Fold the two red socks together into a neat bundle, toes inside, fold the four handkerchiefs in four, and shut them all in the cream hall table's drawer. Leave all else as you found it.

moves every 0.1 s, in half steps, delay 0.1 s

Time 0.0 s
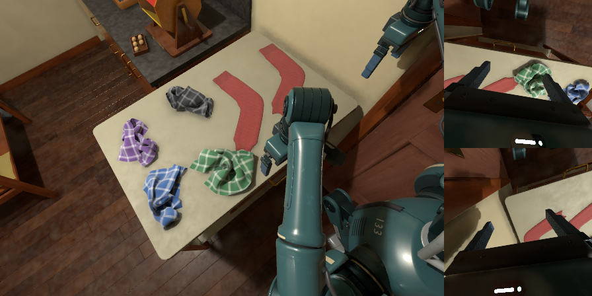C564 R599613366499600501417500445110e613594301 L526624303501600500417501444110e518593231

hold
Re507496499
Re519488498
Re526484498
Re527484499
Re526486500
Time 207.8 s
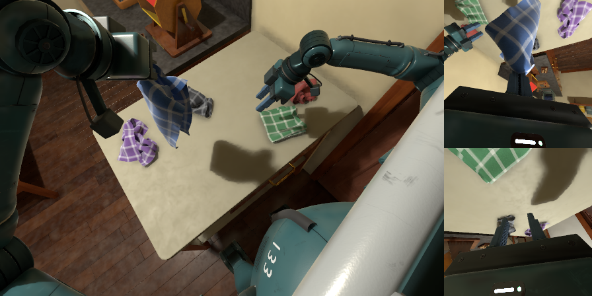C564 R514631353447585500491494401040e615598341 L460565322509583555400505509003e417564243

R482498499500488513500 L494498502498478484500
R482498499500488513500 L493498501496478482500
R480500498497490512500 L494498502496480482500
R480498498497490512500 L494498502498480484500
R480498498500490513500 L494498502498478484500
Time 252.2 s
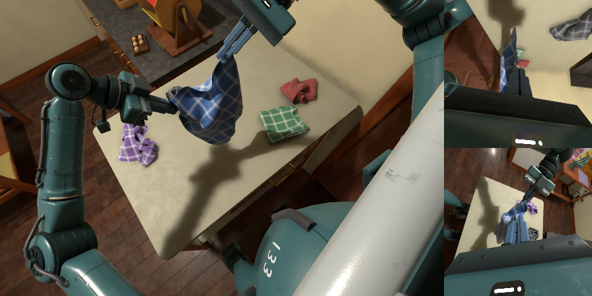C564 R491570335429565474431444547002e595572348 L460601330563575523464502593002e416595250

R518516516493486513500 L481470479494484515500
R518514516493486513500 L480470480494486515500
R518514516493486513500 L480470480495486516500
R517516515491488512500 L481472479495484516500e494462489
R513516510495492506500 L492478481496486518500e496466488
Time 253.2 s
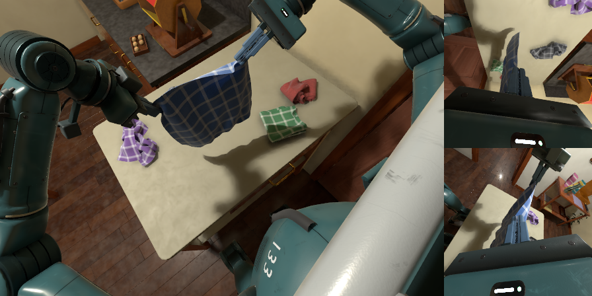C564 R499578341426551456433437541002e604585347 L454589319527592529443491582002e414579245

R509516508 L508484481500492523500e506458495
R511516507 L506484482500492523500e506450488
R512516506 L506484482500490523500e508458494
R509514505 L506486482502492522500e509462495
R504510505 L504492489501496514500e506472495
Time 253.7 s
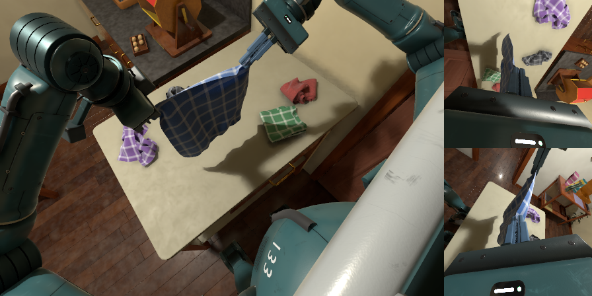C564 R502582343426551456433437541002e607587346 L456585314503595530440478577002e415569243

R501504502
hold
L498500501
hold
hold
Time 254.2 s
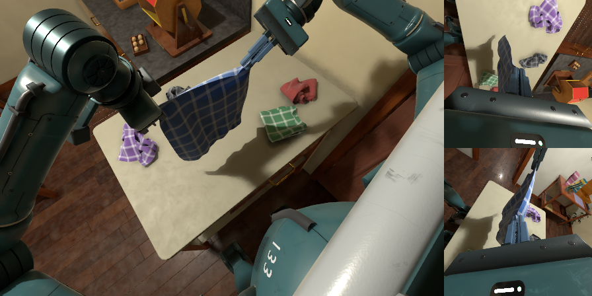C564 R502584343426551456433437541002e607588346 L456584313497595530440474575002e416565243

hold
hold
hold
hold
hold
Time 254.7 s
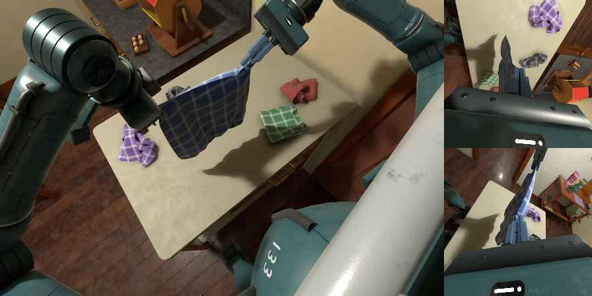C564 R502584343426551456433437541002e607588346 L456584313497595530440474576002e416565243

hold
hold
hold
hold
hold
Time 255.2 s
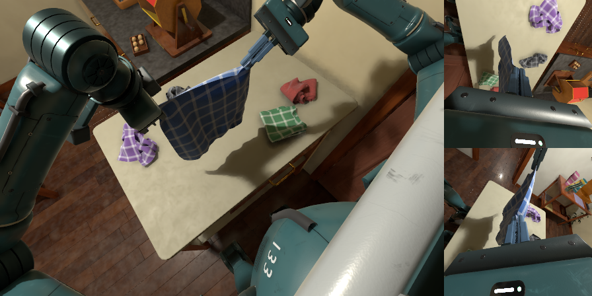C564 R502584343426551456433437541002e607588346 L456584313497595530440474576002e416565243

hold
hold
hold
hold
hold
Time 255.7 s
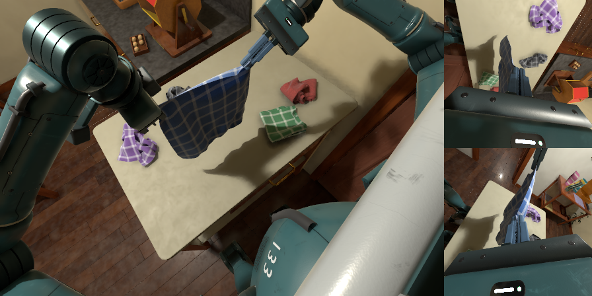C564 R502584343426551456433437541002e607588346 L456584313497595530440474576002e416565243

R506510488502498499500 L505510486499498498500
R510520474504498499500 L508520474496498498500
R511524469504498499500 L511524469496500498500
R512524470504496499500 L511524469
R511526471 L509524470498500497500
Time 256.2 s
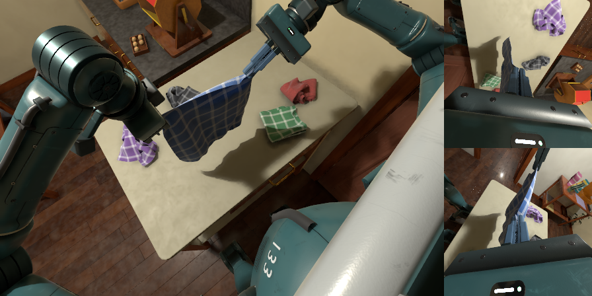C564 R503587339427552456433437538002e610589344 L458587309497596528439476576002e414567241

R509526470503496498500 L509524470
R512524470503496498500 L509524470496500498500
R512524470503496498500 L512524470496500498500
R512524470504496499500 L512524470496500498500
R509524470504496499500 L509524470496500498500
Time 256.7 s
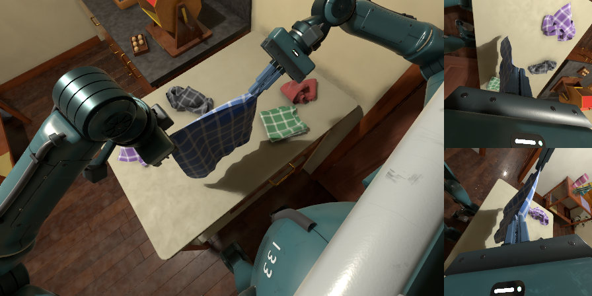C564 R506594331429554455430437534002e615590342 L461594301499597526439479576002e412570237

R509524470503496498500 L509526470
R511526471503498498500 L509524470498500497500
R512526470503496498500 L512524470
R511524471504496499500e514494492 L509524473496500498500
R501526489 L501526489e496504488
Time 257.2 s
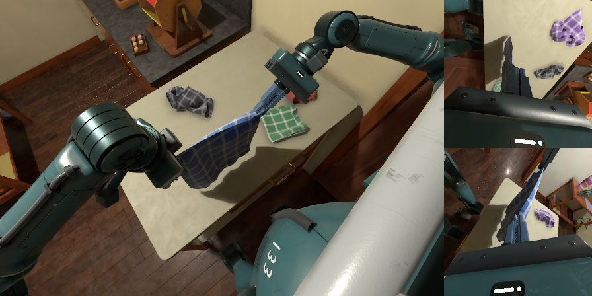C564 R509601323431557455428437530002e618591340 L464601292501597524438482577002e410574233

R495526506 L494528505e496510495
R491528515 L491528515e497514500
R489528516 L489528516
R486522521 L486520521
R482516526 L482514526
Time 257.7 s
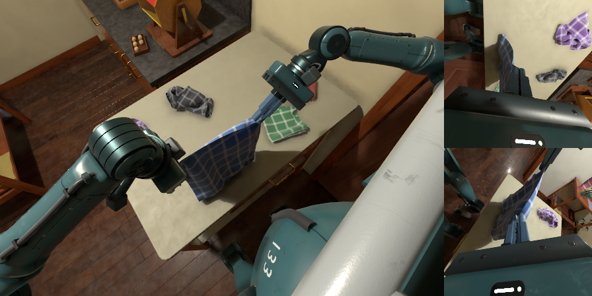C564 R508608323432557455428436528002e619592340 L463608293502597522438484577002e409577231

R482514529 L481514528
R482514529 L479514529
R482514529 L479512529
R482514529 L481512528
R482512529 L481514528
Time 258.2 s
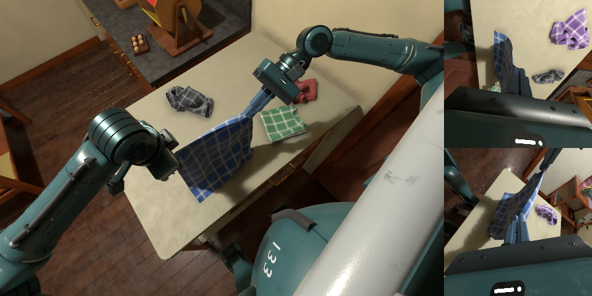C564 R503612331432557455428436528002e613594343 L458612300502597522438483577002e409580233

R482512529 L481514528
R479514529 L481514528
R481516530500500500500 L479514529
R482516529 L479516529
R482516529 L482516529
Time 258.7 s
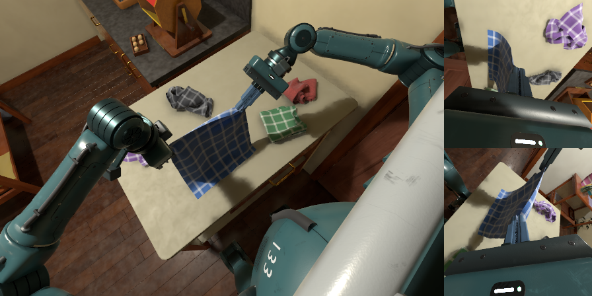C564 R498616338432557454428437528002e607597345 L452616308502597522438484577002e409583236

R482518529 L482516529
R482518529 L481516528
R482516529 L479516529
R481516528 L481516528
R482516526 L483516524504500505500
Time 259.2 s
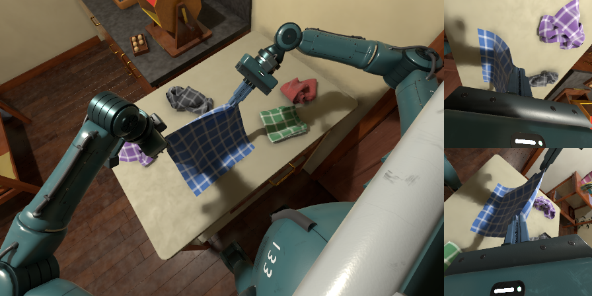C564 R493621346432557454428437528002e600599347 L447621316502597523438483577002e410585239

R486518524 L484516522508500507500e500500500
R487518523 L486516521509500505500
R486518521 L484516522511498507500
R484516522 L486518521511498507500
R487516523 L486516521511500507500
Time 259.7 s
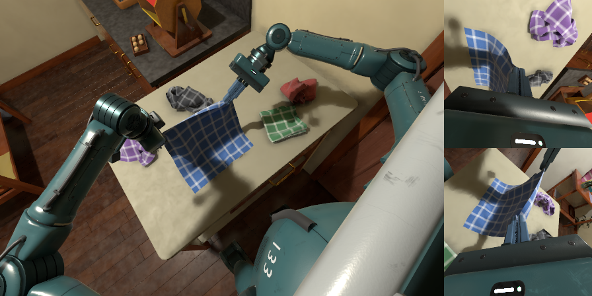C564 R488625352432557454428437528002e594602349 L443625323497596528439476575002e411586240

R487516523 L486516521511500507500
R488516520 L485514519509500505500
R491510512e487498503 L491510512
Re498492501
R501500502 L500500500501500502500
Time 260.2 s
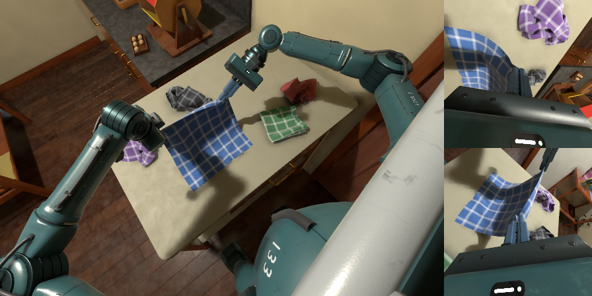C564 R485629358432557454428437528002e589603349 L440629328493593536440467573002e411589240

hold
hold
hold
R505508496504494502500 L505506494501498502500
R507516492508486504500 L509514488502496503500
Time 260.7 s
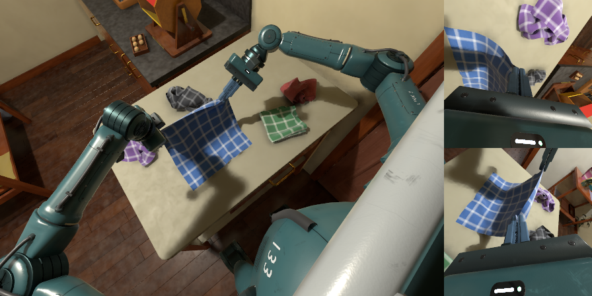C564 R485629358432557454428436527002e590602349 L440629328492593536440466573002e411589240

R508520491510484503500 L510520487504494505500
R508520491510484503500 L510520487502494506500
R508522491510484503500 L512520486502494506500
R508520491508484504500 L512520486502494506500
R509518488508484504500 L511520484502494506500
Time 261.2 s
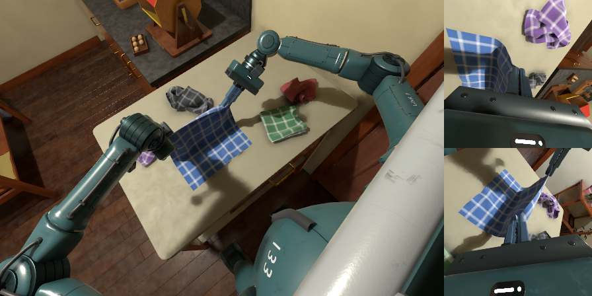C564 R487635355437559450427432511002e589605349 L443635324485591538438462569002e410591239

R512518486510484503500 L511518484502494506500
R512518486510484503500 L512516483501494504500
R512516486508486504500 L514516482502494503500
R511516484508486504500 L513518485504494505500
R512518486508484504500 L512518483502494506500
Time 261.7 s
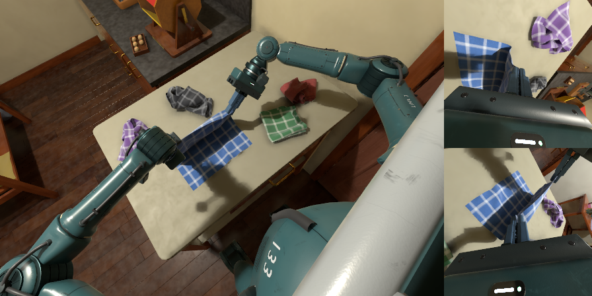C564 R490640352442561446429429495002e589607349 L446640319479590539436457564002e410593239

R510518487508484504500 L512516483502496506500
R510518487510486503500 L512518483502496506500
R512518486511484504500 L512518483502494506500e501500504
R513518485511482504500 L514520482502494506500
R513518485511484504500 L512520483502494506500
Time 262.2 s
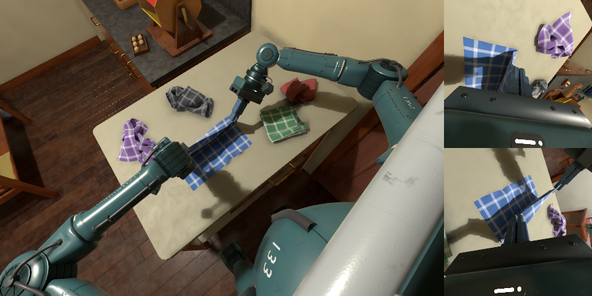C564 R493645348449564443434428478002e590608348 L449644315471587539436452560002e411595239

R512520486509484505500 L511520481501494507500
R512520486509482505500 L512518483502496506500
R512520486511482504500 L512520483502496506500
R511520484511484504500 L512520483502494506500
R512520486511484504500 L511520481502494506500
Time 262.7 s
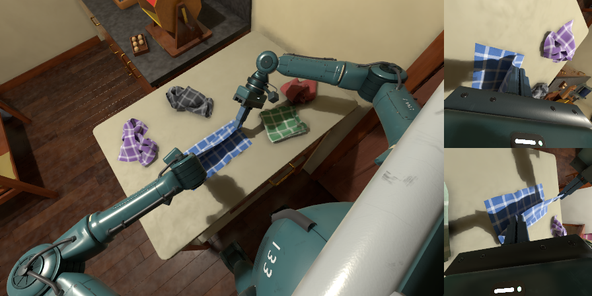C564 R497650344455568442442428461002e591610347 L452650310464585539436447556002e412597241

R513520485511484504500e504498499 L511520481502496506500
R513520485509484505500 L511520484502496506500
R512520486509486505500 L511522484502496506500
R512522486508486504500 L511522484502496506500
R512520486508486504500 L509522483502496506500
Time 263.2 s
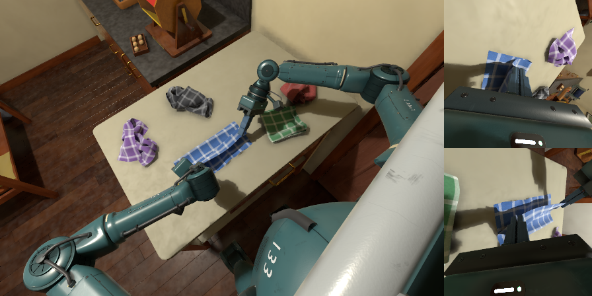C564 R500655340460571442452430447002e593611347 L455655305458582539437442553002e414601244

R512520486508486504500 L511522484501496504500
R510520487507490502500 L507520487501496504500
R509520488506494501500 L506520488
R509520488504496502500 L506520488500500503500
R510518490504496502500 L505518491
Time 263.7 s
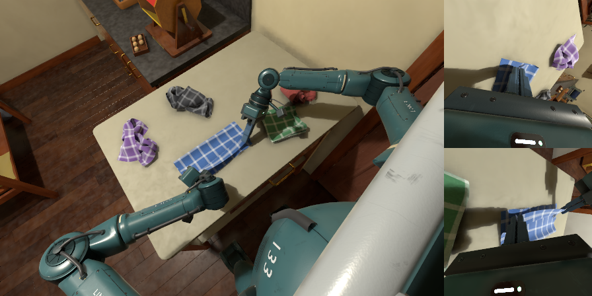C564 R503661336464574443459433439002e594613346 L457661301454580539438440550002e416606246

R506510495 L504510495
hold
hold
hold
L500500500501500502500
R500500500
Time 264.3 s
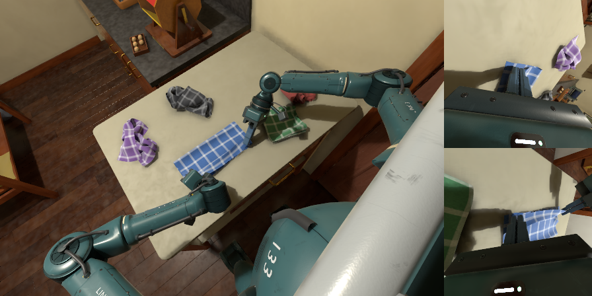C564 R504663335464574444460433437002e595613345 L458663300453579539439439550002e416607246

R503500498 L499500498
R506500495 L499500496
R509500493 L501500494
R508502494 L501500494
R505502496
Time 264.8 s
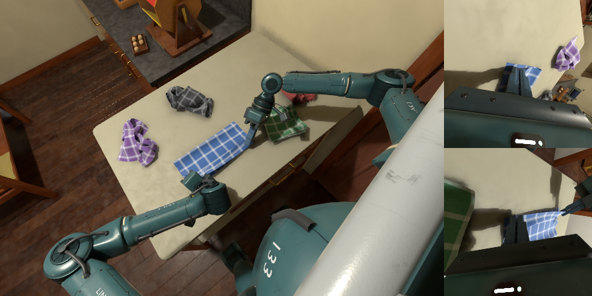C564 R505663334464574444460433437002e597613345 L458663299453579539439439550002e416608246

hold
hold
hold
R500498500500500500507 L498498501500500500510
R499496498500500500514 L497498502500500500514
R496496498 L498496504
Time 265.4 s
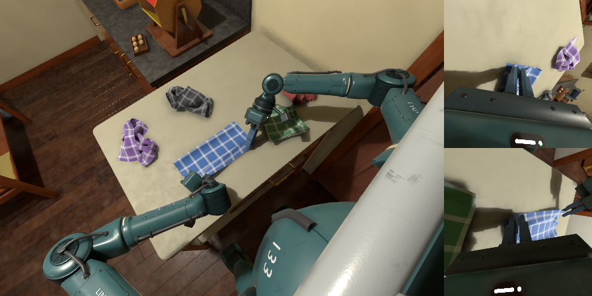C564 R506663334464574444460433437012e597613345 L458663299453579539439439550010e416607246

R496496498
L498498501
hold
hold
hold
R512490509 L510492487
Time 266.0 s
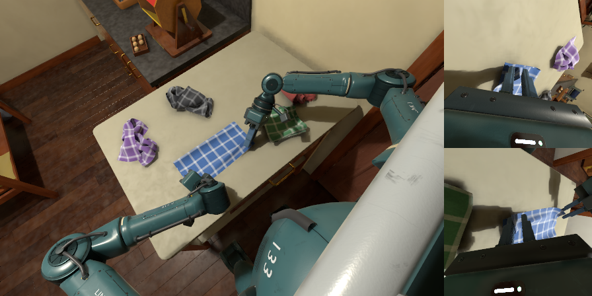C564 R505662333464574444460433437016e597613345 L457662300453579539439439550016e416607245

R521480517 L518486474
R525476519 L523482467
R525476519502500499504 L519484470500498497504e502496506
R520474520506504495500 L504482479499492488500
R516470521513508490507 L486480488498486481503
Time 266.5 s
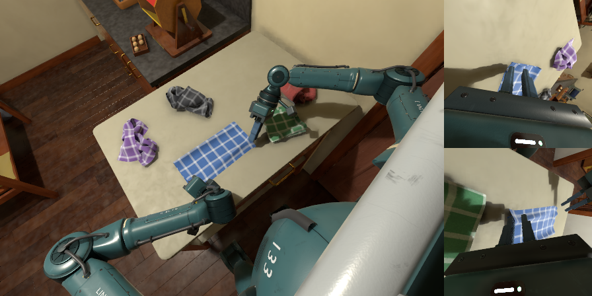C564 R510658337464575444460434437017e601611345 L461659293453579539438439550020e416607246

R514470522516510488500 L478478494497482477500
R516470521516510488503e512468503 L478478494496482475504
R517470522514510489500e508468504 L478478494496484475500
R516470521514510489504 L479478493497484477503
R516470521516510488500 L479478493497482477500
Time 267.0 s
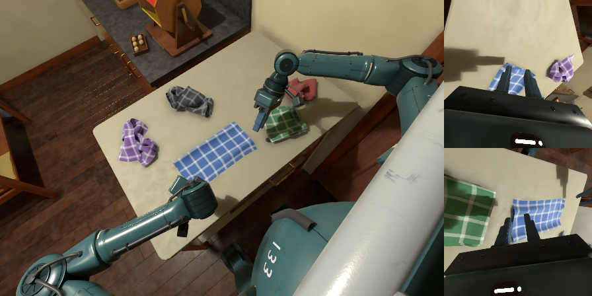C564 R514649343467585458448447433027e604603345 L457653291466589530421455541027e410603236

R516470521516508488500 L479478496496480478503
R512478519513508487500 L476482498495478481500
R508488514513506487505 L476484501496474485503
R505492509513506487500 L474486502496472488500
R505492509511506489503 L474486502493470488503
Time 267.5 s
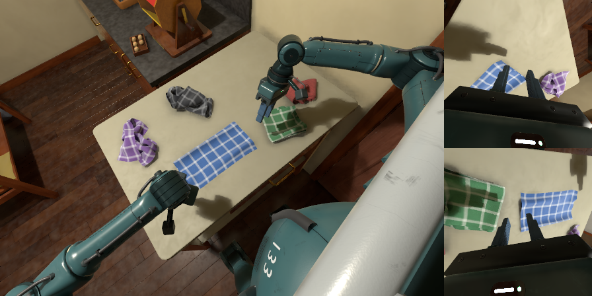C564 R518643348475593472438462432036e605598346 L451647290478595522407473524036e407601227

R506492508510506487500 L474486502493470488500
R507492509510506487503 L474484502496470488503
R507492509511506489500 L474484502496472488500
R505490509511504489503 L474484502495472486500
R505490509511504489500 L474484502493470488500
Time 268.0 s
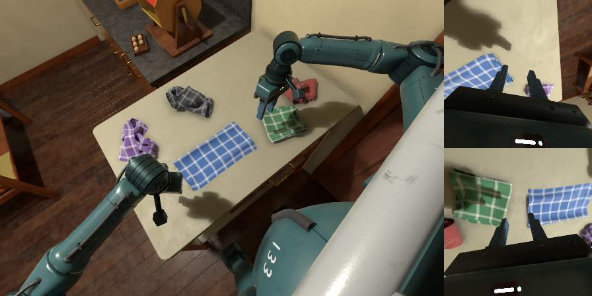C564 R520641350484597484430477432042e602595347 L444643291484598511401485499042e407599225

R506492511511506489503 L474484502494470489505
R507492509511506489500 L477484503496472488500
R507492509511506489500 L477486503496472488503
R506490508513506487500 L475486504496470488500
R506490508511506489500 L478486504494472489500
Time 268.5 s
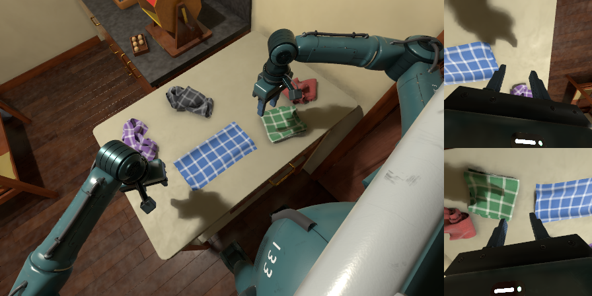C564 R521638353494600495425492434048e598593349 L437639292494600503404495472050e406598224

R504494505507504492500 L486490501497484492500
R501498502500500497503
L500500500500500500500
R500500500500500500500
hold
